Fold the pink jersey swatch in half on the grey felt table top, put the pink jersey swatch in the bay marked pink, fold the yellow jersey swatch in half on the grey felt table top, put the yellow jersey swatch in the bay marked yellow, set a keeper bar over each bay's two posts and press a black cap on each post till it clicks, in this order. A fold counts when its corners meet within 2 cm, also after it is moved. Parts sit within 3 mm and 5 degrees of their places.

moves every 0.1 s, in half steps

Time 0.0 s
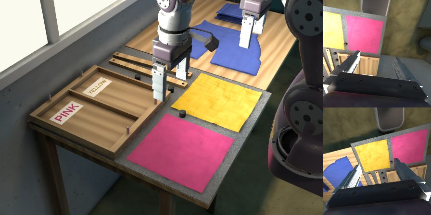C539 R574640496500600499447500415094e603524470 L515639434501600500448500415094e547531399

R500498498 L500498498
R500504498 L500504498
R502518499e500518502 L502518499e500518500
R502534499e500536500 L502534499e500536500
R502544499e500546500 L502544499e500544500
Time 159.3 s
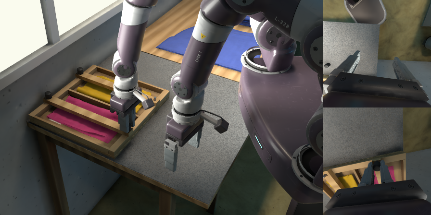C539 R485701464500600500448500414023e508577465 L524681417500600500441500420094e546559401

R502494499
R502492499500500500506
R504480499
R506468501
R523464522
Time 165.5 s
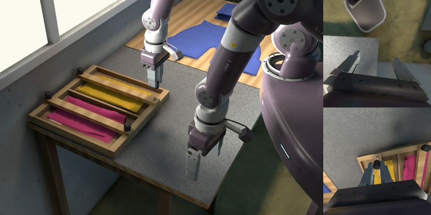C539 R504687502501600500449500414021e533567488 L537681410500600500440500420094e559560393

R500506500
hold
hold
hold
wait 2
R503506497
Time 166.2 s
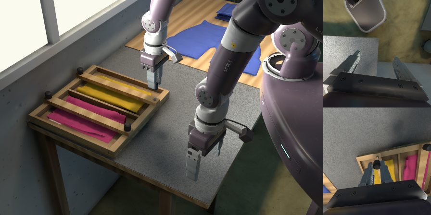C539 R504688502500600500449500414021e533568488 L537681410500600500441500420094e559560393

R503514495
R503520495
R503522495
R501524496
R502524499
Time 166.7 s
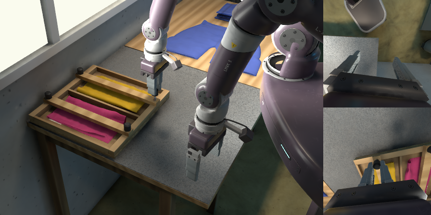C539 R504695501501600500449501414021e530572489 L537681410500600500441500420094e559560393

R502518499
R502510499
R502506499
R502504499
hold
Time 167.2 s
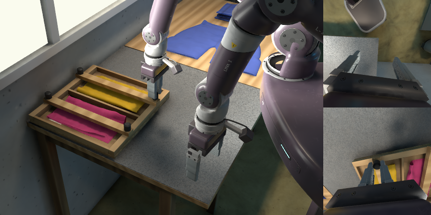C539 R504698501500600500449500414021e529575489 L537681410500600500441500420094e559560393

hold
R500498498
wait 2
R502502499
R502508499
R502510499
R502510499
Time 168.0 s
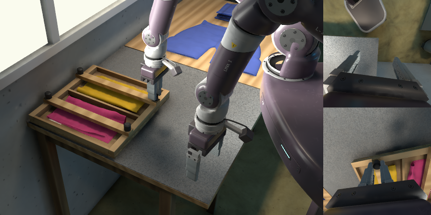C539 R504699501501600500449501414021e528577490 L537681410500600500441500420094e559560393

R502508499
R502514499
R502518499
R502522499500502500500
R502526499
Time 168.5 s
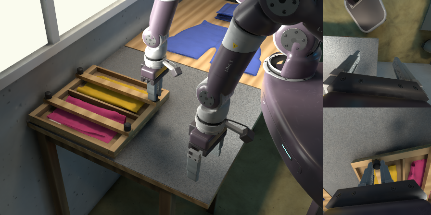C539 R504700502500600501449501414022e528577490 L537681409500600500441500420094e559560393

R502530499
R502530499
R500498500500500500500
R500494498
hold
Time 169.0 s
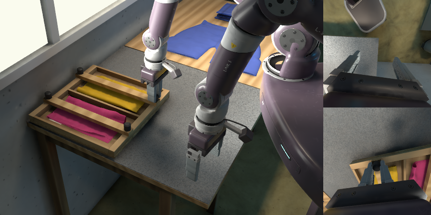C539 R504702502500600500449500414021e528578490 L536681410500600500441500420094e559560393

hold
hold
hold
R502498499
L502500499
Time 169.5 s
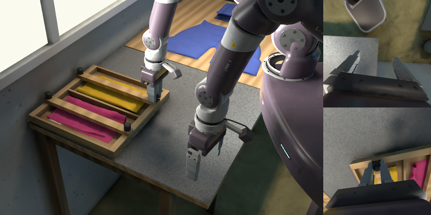C539 R504702502500600500449500414021e528578490 L537681410500600500441500420094e559560393

hold
hold
R502498499500500500510
R502496499500500500506
R503492497500500500506
R503486497
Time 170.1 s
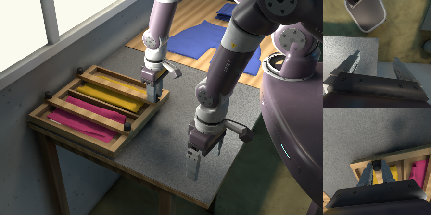C539 R504701501500600500449500414027e528578490 L537681410500600500441500420094e559560393

R502480499500500500516
R509464504
R520446511500500500516
R539440524
R558442538500500500516
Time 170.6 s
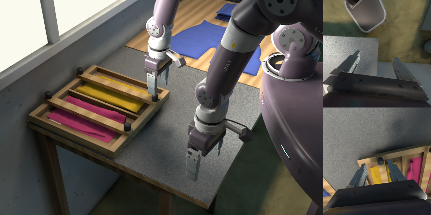C539 R508691504499600500449500414059e534569491 L537681410500600500440500420094e559560393

R571446547
R574446550500500498513
R571448547
R563452543500500498506
R551462534
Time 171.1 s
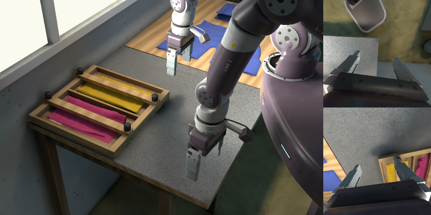C539 R525677517499600500449499414094e549557496 L537681410500600500440500420094e559560393

R539472524
R524484512
hold
R502498500
hold
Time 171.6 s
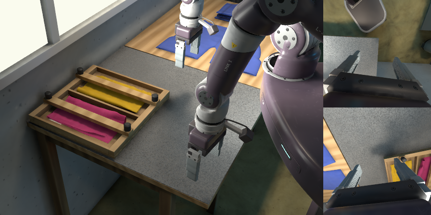C539 R530674521500600500449500414094e554554497 L537681410500600500441500420094e559560393

hold
hold
hold
hold
hold
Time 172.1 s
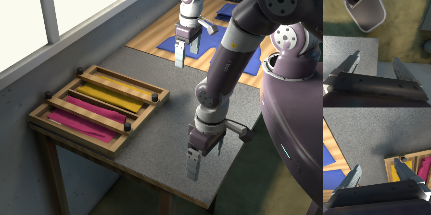C539 R530674521500600500449500414094e554554497 L537681410500600500441500420094e559560393

hold
hold
hold
hold
hold
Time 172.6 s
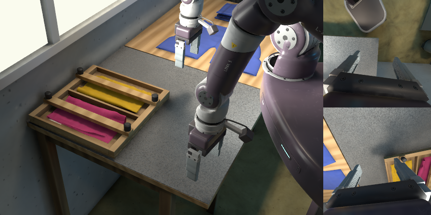C539 R530674521500600500449500414094e554554497 L537681410500600500440500420094e559560393

done
